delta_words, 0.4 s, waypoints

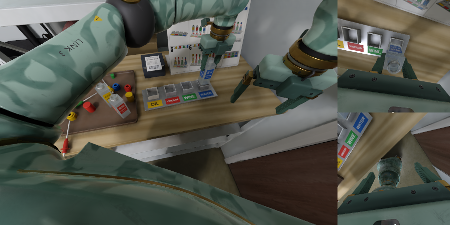R 243 256 177, 0 100 -1, 95 0 -31, 110. L 172 322 416, 0 100 -3, 97 0 22, 43. Base. Head 18 60. Camera 457, 0 87 50, 100 0 0

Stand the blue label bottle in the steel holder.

R left 1 L right 7 down 4 away 6 tipaway 1 close 10 B500500500
